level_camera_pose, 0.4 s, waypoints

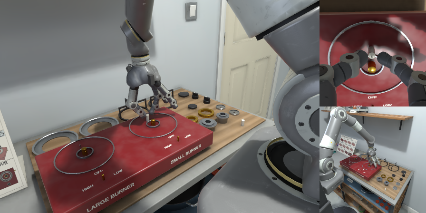R -67 347 690, 3 100 3, 84 -4 55, 14, tips 0 -20 175, 30 104 173, 0 17 178, -30 102 174. Base. Camera 1289, -3 43 90, 100 6 0
R483587422503600503584496555014t500500500i500500500m500500500r500500500 B500500500

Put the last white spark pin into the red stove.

R496578424503600503581496559024t500494500i500519487m500505499r500522485
